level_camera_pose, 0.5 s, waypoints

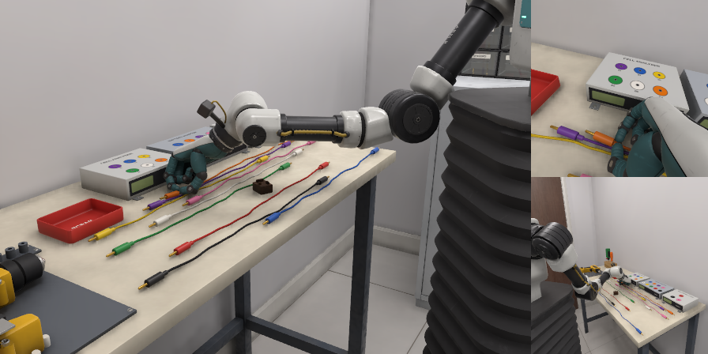R -182 389 1000, -29 88 -37, -79 -1 61, 0, tips 18 34 107, 20 50 108, 6 44 64, -10 41 58, -22 41 52. Base. Camera 390, 0 33 94, 100 1 0
R455597500471588463421499561000t500500500i500500500m500500500r500500500l500500500 B500500500

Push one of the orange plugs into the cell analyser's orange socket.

R454590502475596488412483544000t500507496i501490493m500501498r499502498l500501499
